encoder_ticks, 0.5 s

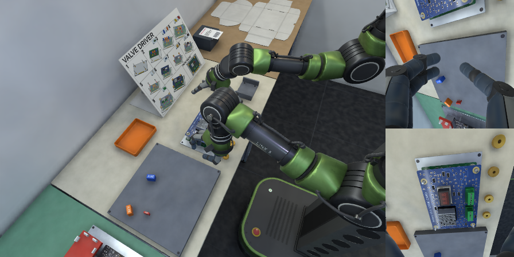R joints -24 1 96 -18 -61 -152, 509 -58 98, 0 0 -100, -100 0 0, 126, tips 0 -101 128, 12 102 129, -12 101 130. L joints -9 -7 110 -8 -113 -11, 459 176 123, 48 -6 -88, -82 33 -47, 29, tips 0 24 145, 12 -22 146, -12 -22 146. Torso joints 816. Base. Camera 283 507 766, 30 -50 -81, -88 -46 -5
1770,2063,3143,1847,1352,320,126,0,-101,128,12,102,129,-12,101,130,1941,1965,3304,1952,758,1922,29,0,24,145,12,-22,146,-12,-22,146,816,0,0,2048

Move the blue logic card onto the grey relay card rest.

1715,2097,3053,1799,1381,400,126,0,-86,139,12,85,140,-12,84,140,1942,1965,3304,1952,758,1922,29,0,24,145,12,-22,146,-12,-22,146,816,0,0,2048
